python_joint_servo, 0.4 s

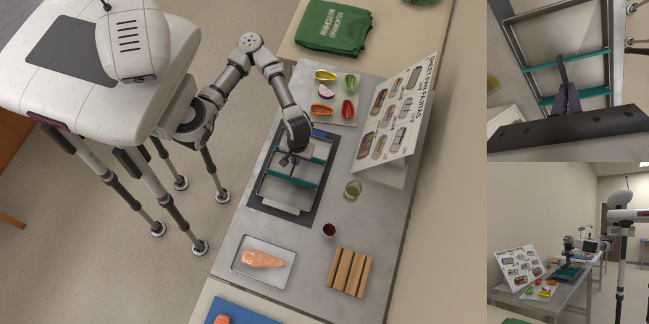R joints -83 96 84 133 81 90 39, 574 93 98, 0 -1 -100, -100 0 0, 4. Torso joints 651. Base. Camera 722 -508 1361, -23 38 -90, 93 37 -8
arm.servo_j([-1.446, 1.680, 1.461, 2.323, 1.411, 1.573, 0.684])
arm.gripper.move(0.004)
torso.move(0.651)
base.move(0.000, 0.000, 0.000)

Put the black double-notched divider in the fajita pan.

arm.servo_j([-1.453, 1.667, 1.498, 2.330, 1.447, 1.559, 0.688])
arm.gripper.move(0.000)
